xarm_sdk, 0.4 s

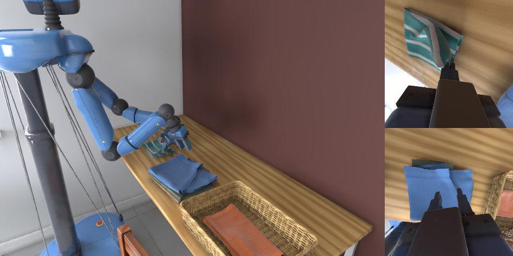R 491 -357 202, 42 0 -91, 38 -91 18, 39. L 508 -58 59, -9 44 -90, 9 -89 -44, 3. Base. Camera -52 -1389 805, 45 80 -39, 87 -49 0
right.set_servo_cartesian([491.1, -356.9, 202.4, 168.6, -22.5, 27.3])
right.set_gripper_position(351)
left.set_servo_cartesian([508.1, -57.8, 59.3, -153.6, 2.4, 6.7])
left.set_gripper_position(23)
base.move(0.0, 0.0, 0.0)

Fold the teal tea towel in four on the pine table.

left.set_servo_cartesian([496.5, -76.4, 52.9, -158.0, 3.7, 9.2])
left.set_gripper_position(0)
